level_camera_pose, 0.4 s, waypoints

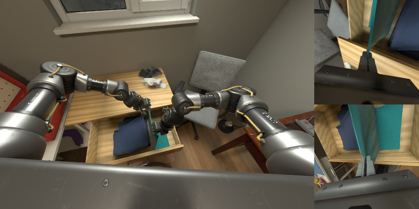R -8 622 236, -40 92 0, 89 39 25, 4. L -64 640 431, 38 87 32, -90 43 -10, 3. Base. Head 3 54. Camera 893, 0 81 58, 100 0 0
R498656309460592500589539525004 L484660358538587532410543490003 B500500500 E500500

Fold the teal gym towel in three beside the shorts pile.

R501657310461592499589539525006 L487662358537587532410542490000 E499500
